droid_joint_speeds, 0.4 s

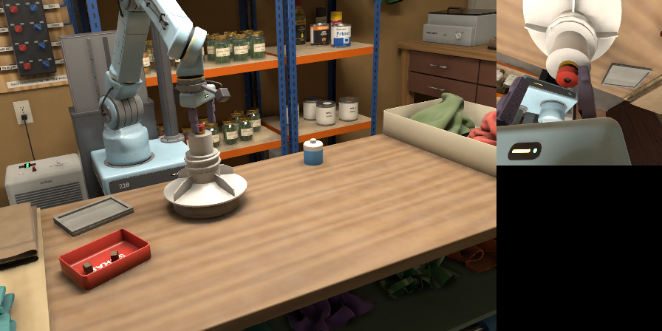R joints -22 25 -17 93 -13 74 122, 560 91 208, 0 0 -100, 66 -75 0, 72. Torso joints 450. Base. Camera 1591 -224 521, -86 37 -37, 42 91 -6

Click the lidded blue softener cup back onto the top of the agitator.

[-0.05, -0.05, 0.01, -0.13, -0.11, 0.23, -0.07, 0.00, 0.000, 0.000, 0.000, 0.000]
